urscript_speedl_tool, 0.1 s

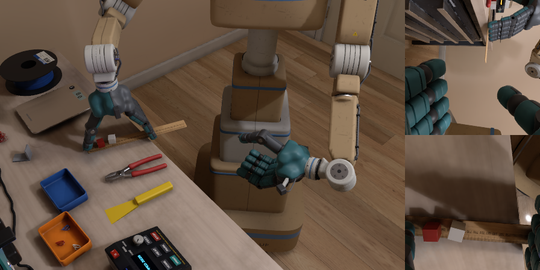R -267 808 833, 0 100 -1, 90 0 43, 156, tips 0 -96 180, 43 94 183, 14 94 183, -14 94 183, -43 94 183. L 124 827 770, -84 20 51, -17 -98 10, 69, tips 0 49 180, 43 -46 183, 14 -46 183, -14 -46 183, -43 -46 183. Camera 1613, -1 70 71, 100 1 0

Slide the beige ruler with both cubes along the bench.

speedl(in_tool([0.042, -0.090, 0.000, 0.00, -0.01, -0.46]), a=5) # right
rq_move(0) # right
set_thumb([0.000, 0.000, 0.000]) # right
set_index([0.000, 0.000, 0.000]) # right
set_middle([0.000, 0.000, 0.000]) # right
set_ring([0.000, 0.000, 0.000]) # right
set_little([0.000, 0.000, 0.000]) # right
speedl(in_tool([0.000, 0.000, 0.000, 0.00, 0.00, 0.00]), a=5) # left
rq_move(141) # left
set_thumb([0.000, 0.000, 0.000]) # left
set_index([0.000, 0.000, 0.000]) # left
set_middle([0.000, 0.000, 0.000]) # left
set_ring([0.000, 0.000, 0.000]) # left
set_little([0.000, 0.000, 0.000]) # left
